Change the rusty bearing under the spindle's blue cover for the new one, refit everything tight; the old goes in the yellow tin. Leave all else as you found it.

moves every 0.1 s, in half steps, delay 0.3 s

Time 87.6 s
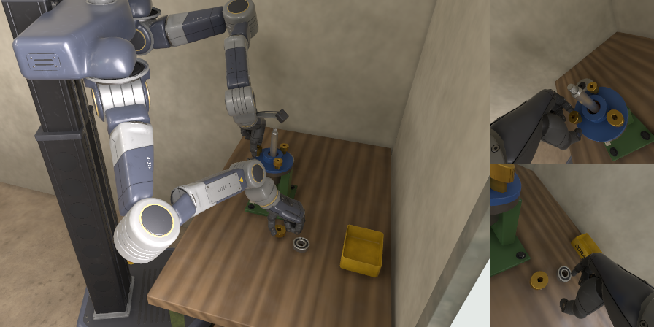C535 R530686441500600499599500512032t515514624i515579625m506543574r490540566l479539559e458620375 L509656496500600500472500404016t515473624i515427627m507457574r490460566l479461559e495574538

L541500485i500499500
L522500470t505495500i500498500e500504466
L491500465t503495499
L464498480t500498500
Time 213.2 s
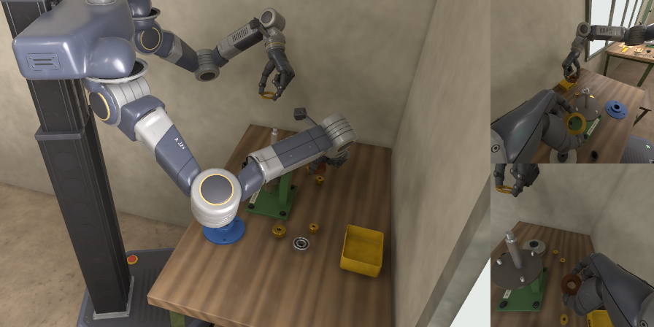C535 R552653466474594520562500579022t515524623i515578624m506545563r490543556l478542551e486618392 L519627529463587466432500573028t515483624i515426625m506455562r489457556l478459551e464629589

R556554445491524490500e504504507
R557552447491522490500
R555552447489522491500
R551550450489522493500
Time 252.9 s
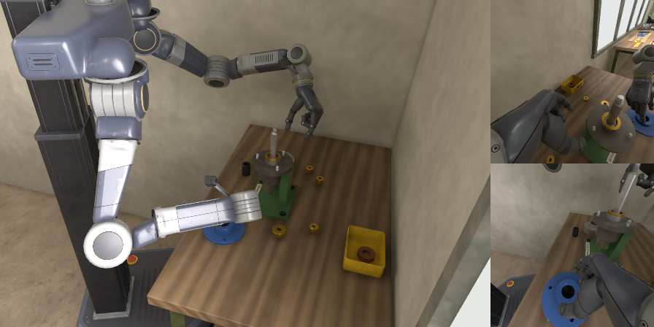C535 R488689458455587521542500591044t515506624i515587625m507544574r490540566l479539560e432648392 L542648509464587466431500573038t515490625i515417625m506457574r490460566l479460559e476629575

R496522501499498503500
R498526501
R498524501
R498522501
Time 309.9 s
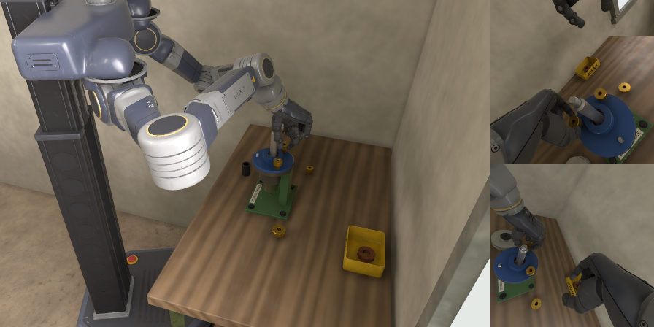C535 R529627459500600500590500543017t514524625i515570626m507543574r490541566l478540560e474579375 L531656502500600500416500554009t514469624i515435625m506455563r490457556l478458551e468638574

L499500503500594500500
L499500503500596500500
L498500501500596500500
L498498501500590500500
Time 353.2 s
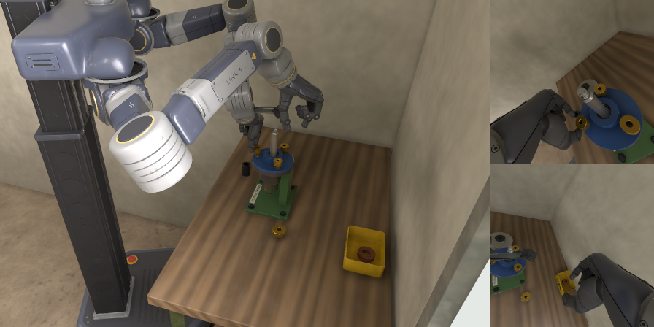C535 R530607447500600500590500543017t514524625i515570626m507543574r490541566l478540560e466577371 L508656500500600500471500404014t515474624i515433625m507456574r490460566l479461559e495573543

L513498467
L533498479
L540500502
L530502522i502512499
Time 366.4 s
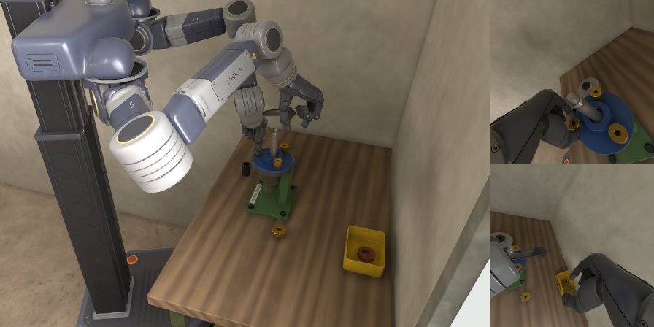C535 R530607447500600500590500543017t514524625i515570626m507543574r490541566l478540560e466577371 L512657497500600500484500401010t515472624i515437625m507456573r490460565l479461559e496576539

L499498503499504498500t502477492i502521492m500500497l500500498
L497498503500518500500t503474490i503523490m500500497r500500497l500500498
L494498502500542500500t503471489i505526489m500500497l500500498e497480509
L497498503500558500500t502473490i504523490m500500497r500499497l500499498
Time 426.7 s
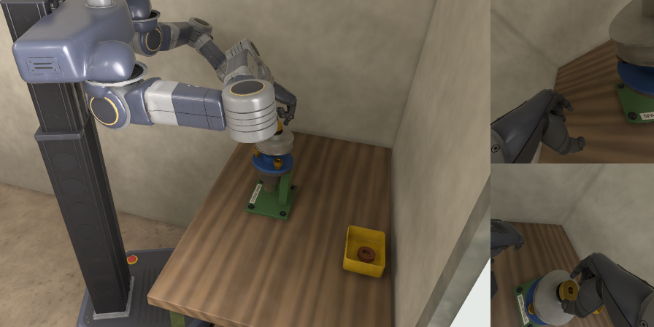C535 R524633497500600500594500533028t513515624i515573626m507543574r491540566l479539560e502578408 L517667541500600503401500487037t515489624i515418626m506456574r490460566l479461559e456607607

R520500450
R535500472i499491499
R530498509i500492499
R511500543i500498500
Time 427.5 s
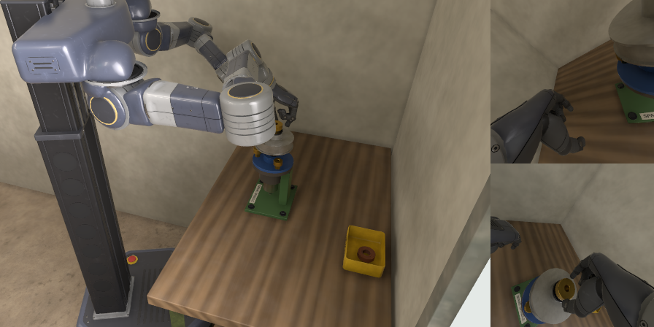C535 R525633495500600500594500533028t510514624i515573625m507543574r491540566l479539560e501579406 L517667541500600503401500488037t515489624i515418626m506456574r490460566l479461559e456607607

R499498450t500501500
R527500452
R532500469i498491499
R509500510t500499500i499492499e509494520
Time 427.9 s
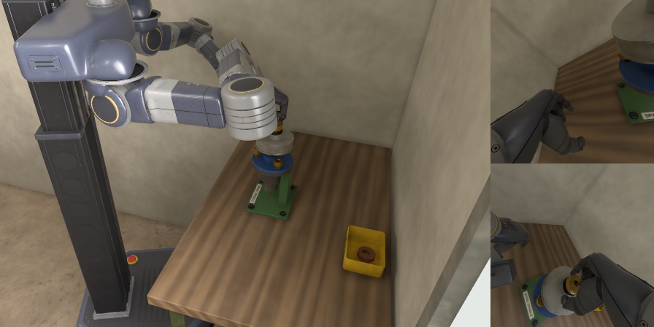C535 R519633495500600501594499534026t516520624i517580626m507543574r491540566l479539560e502577407 L517667542500600502401500487037t515489624i515418626m506456574r490460566l479461559e456607607

R494500529i500498500
R494498521i499501500
Ri500501500
hold
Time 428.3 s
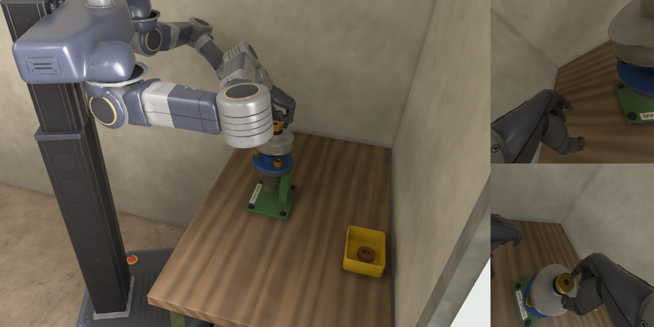C535 R523634492500600500594500533023t515520624i515573625m507543574r491540566l479539560e500578403 L517667540500600503401500488037t515489624i515418626m506456574r490460566l479461559e456607607

hold
hold
R497500499t500504500i500496500
Rt500505500
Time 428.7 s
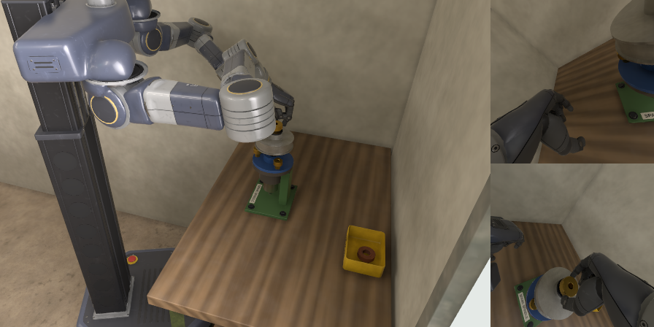C535 R523633494500600500594500533024t515520624i515573625m507543574r491540566l479539560e501577406 L517667541500600503401500487037t515489624i515418626m506456574r490460566l479461559e456607607

R497500499500502500500t500505500i500496500
R497498499t501506499i501494499
Rt502520495i503480495m500500498r499500498l500500498
Rt503532489i505468488m500500497r500500497
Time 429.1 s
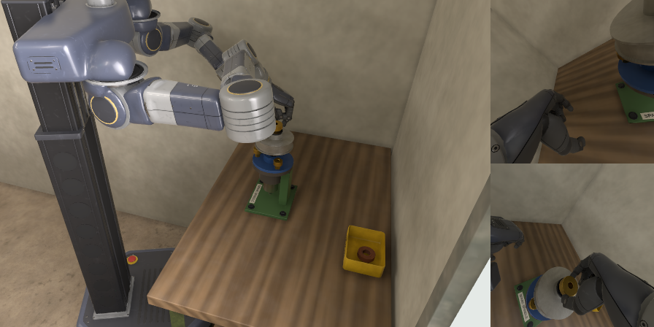C535 R523634494500600500595500533020t515522625i515572625m507543574r491540566l479539560e501577406 L517667541500600503401500487037t515489624i515418626m506456574r490460566l479461559e456607607

R498500501500502500500t504536486i506464485m500500497l501500497
Rt504537485i505464484m500500497r500500497l501500497
R496498501500504500500t503537485m500500497r500500497
R497498499500508500500m500500497l500500498
R499498498500524500500m500500497r500500497l500500498
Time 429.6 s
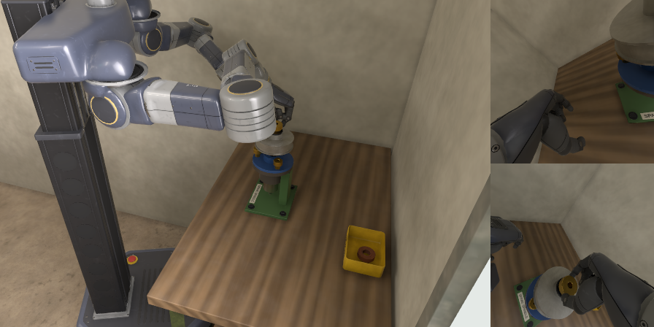C535 R523634493500600500595500531017t516524624i517570625m507543571r490540563l479539558e501577406 L517667541500600503401500487037t515489624i515418626m506456574r490460566l479461559e456607607

R499498498500542500500
R499498498499548498500t507537485m500500497r500501497l500501498e517488553
R499498496499546498500
R498498494500530500500t513537485i505465485m500501497l500501498
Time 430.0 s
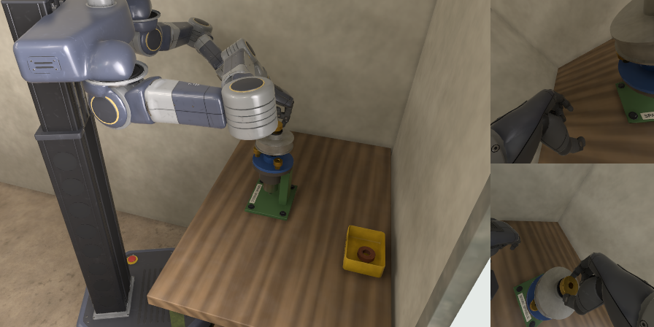C535 R523634494500600500597500523017t512525624i515570625m507543567r491540560l479539555e502577409 L517667541500600503401500487037t515489624i515418626m506456574r490460566l479461559e456607607

hold
Rt516537485r499501499l500501499
hold
R499498496500506500500t516537485i502465485m500501499r499501499l500501499
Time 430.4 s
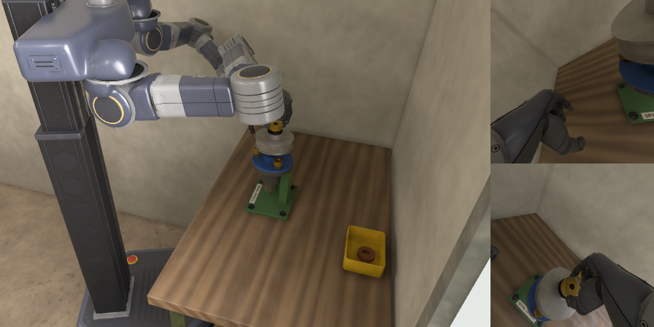C535 R523634494500600500600500493016t506525623i517569625m507543564r491541557l479540553e506576418 L517667542500600502401500487037t515489624i515418626m506456574r490460566l479461559e456606607

R499498496500524500500
R497498497498538501500t517537485r500502499
R497498497498528501500
R497498497500512500500t518537484
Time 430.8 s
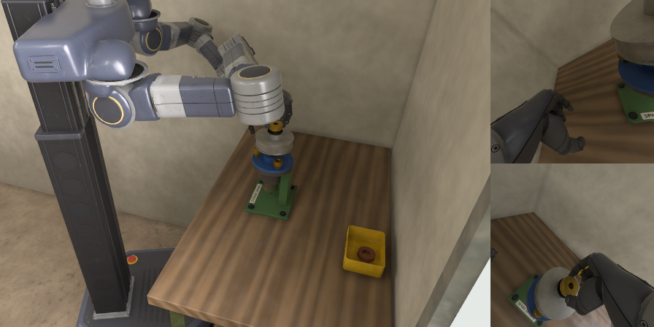C535 R523634494500600500600500491017t508525624i519569625m507544563r490542556l478541551e506576418 L517667541500600503401500487037t515489624i515418626m506456574r490460566l479461559e456607607

Re499494504
Rt519538484
hold
R497498497500506500500t520538484i503465485
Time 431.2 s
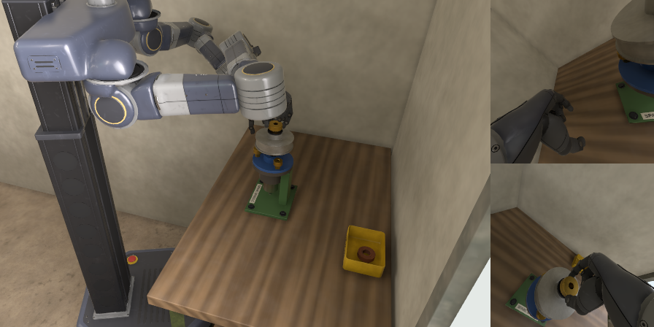C535 R523634494500600500596500474017t508525624i518569625m507545562r490543556l478542551e507576424 L517667541500600503401500487037t515489624i515418626m506456574r490460566l479461559e456607607

R497498497500524500500e499476523
R497498497500538500500
R497498499500530500500e502490527
Rt522538483i504466486
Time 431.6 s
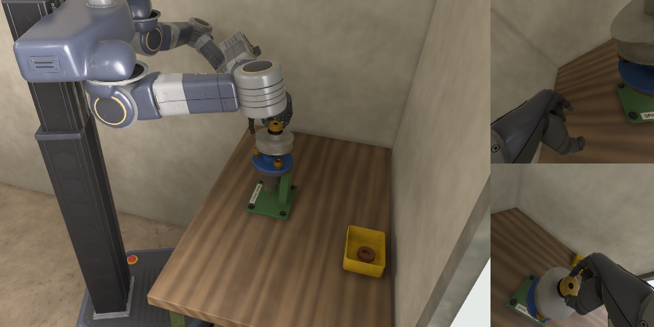C535 R523634494500600500596500473017t509525624i518569625m507545562r490543556l478542551e507575424 L517667541500600503401500487037t515489624i515418626m506456574r490460566l479461559e456607607

hold
hold
R497498499500502500500t517530490i501470489
R498498501500496500500t506510498i499490497
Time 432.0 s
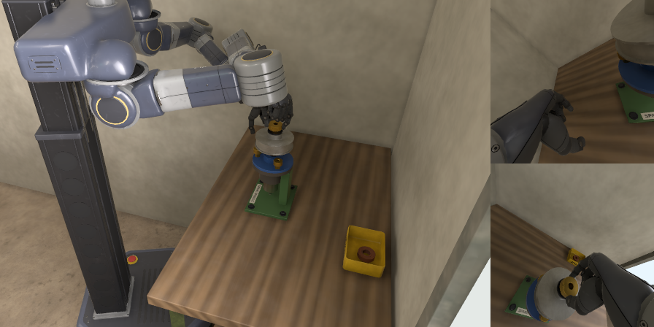C535 R523634494500600500590500457017t507525624i517569625m507545562r490543556l478542551e507572429 L517667541500600503401500487037t515489624i515418626m506456574r490460566l479461559e456606607

R497498499500486500500t500499500i500501500
R495498497500480500500t501498500i502502500
R497498497500478500500t501497500i501503500
R497500499501478502500t500496500i500503500
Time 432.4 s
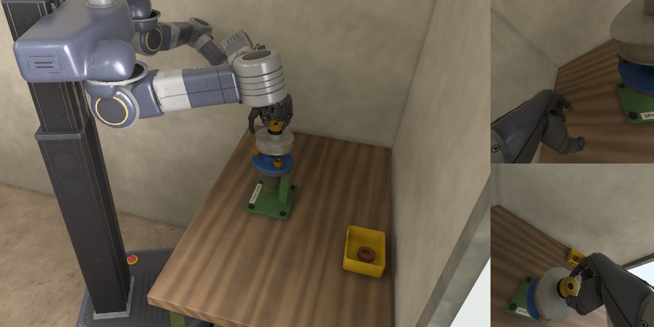C535 R523634494501600500591499458018t507525624i517570625m507545562r490543556l478542551e507572428 L517667541500600503401500487037t515489624i515418626m506456574r490460566l479461559e456607607

R499500498500486500500t503492500i498507500m500499505r500498504l500498504
Rt505495500i497505500m500498507l500499503
R497498499500500500500t506497501i498502500m500498508r500498507l501498506
Rt505500501i499498500m499500506r500500504
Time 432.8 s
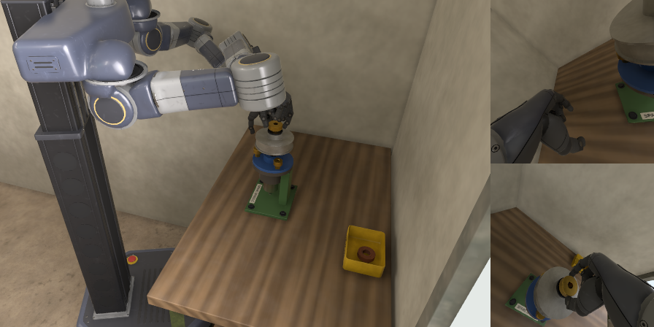C535 R523634494500600500597500475023t507521624i518573625m507545562r490543556l478542551e506572423 L517667541500600503401500487037t515489624i515418626m506456574r490460566l479461559e456607607

R497496499t503495500i499503500m499500505r500500502l500500503 Lt500504500i500496500
R499482498t501488500i499512500r500500502l500500502e496486499 Lt500507500i500493500
R499468498501500502500t501489500m500500502r500500502l500500502e494482495
R495458491e492480488
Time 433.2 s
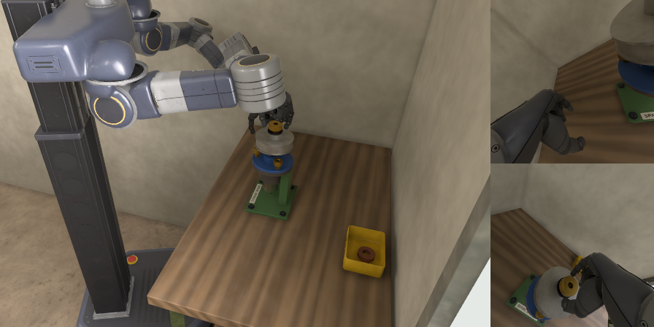C535 R523633494500600500597500478029t513516624i516577625m507543571r490541562l479539557e506572423 L517667541500600503401500487037t515489624i515418626m506456574r490460566l479461559e456607607

R490452480r500500502e487476479
R475458455t500499500e480478456
R463466430r500499501e476496432
R458474415e475516420
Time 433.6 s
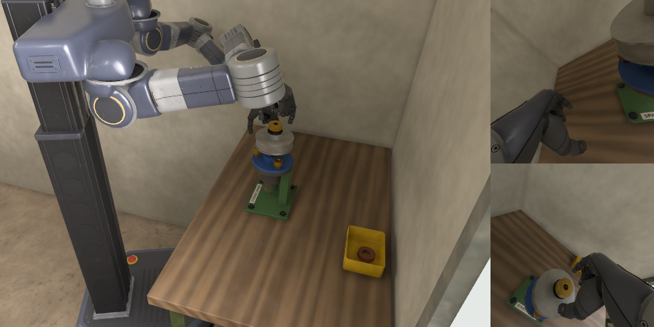C535 R523627493499600500597501478046t515506624i515589625m506543574r490541564l478539559e505568421 L517667541500600503401500487046t515495624i515411626m506456574r490460566l479461559e456606607

R457482411e474536418
R459488416e471542423
R463490428e470540432
R470492444e476538451
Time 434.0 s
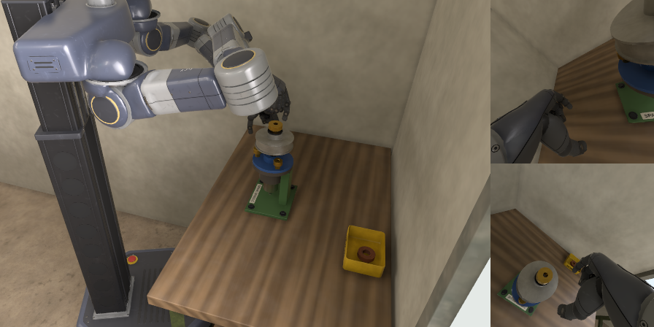C535 R516619480500600500597500478047t515504624i515589625m506543574r490540566l478539559e499567408 L517667541500600503401500487047t515495624i515411626m506456574r490460566l479461559e456607607

R480494462
R490498482
hold
hold
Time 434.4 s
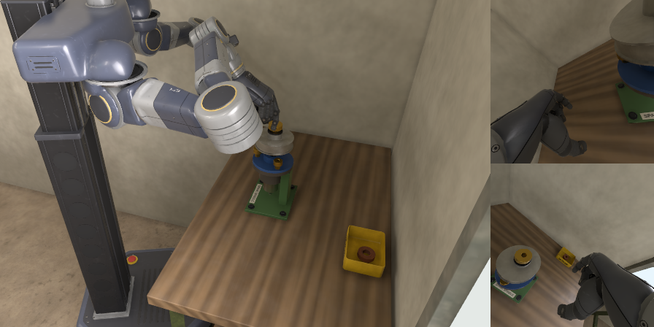C535 R508617464500600501597500478047t515504624i515589625m506543574r490540566l478539559e493576393 L517667541500600503401500487047t515495624i515411626m506456574r490460566l479461559e456607607

R498498501
hold
hold
hold
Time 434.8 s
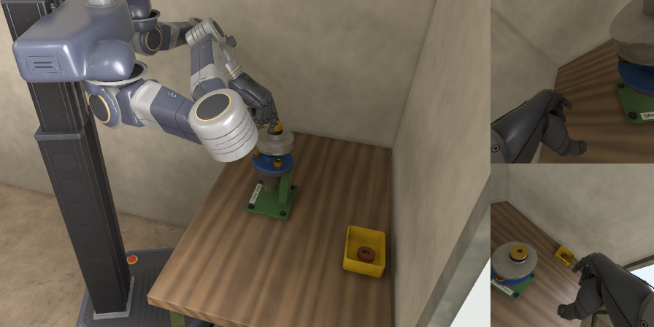C535 R507617462499600500597501478047t515504624i515589625m506543574r490540566l478539559e491577391 L517667541500600503401500487047t515495624i515411626m506456574r490460566l479461559e456606607

hold
hold
hold
hold
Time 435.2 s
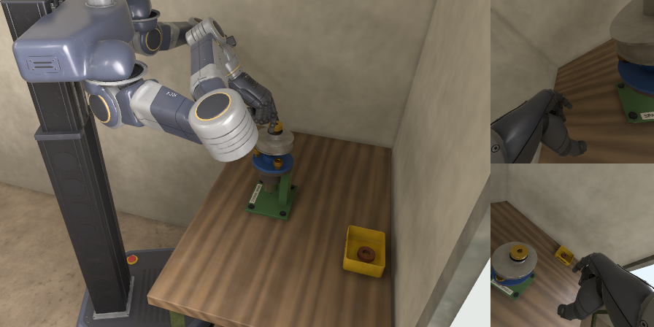C535 R507617461499600500597501478047t515504624i515589625m506543574r490540566l478539559e491577391 L517667541500600503401500487047t515495624i515411626m506456574r490460566l479461559e456606607

hold
hold
hold
hold
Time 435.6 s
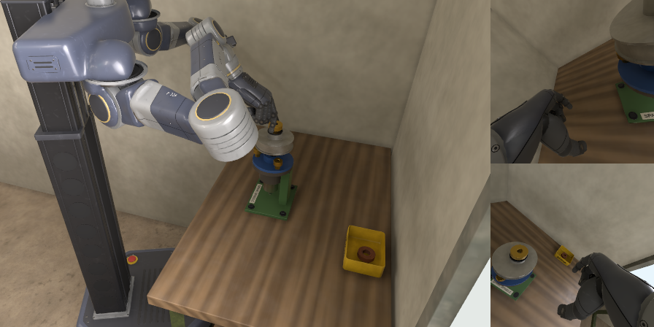C535 R507617462499600500597501478047t515504624i515589625m506543574r490540566l478539559e491577391 L517667541500600503401500487047t515495624i515411626m506456574r490460566l479461559e456606607

done
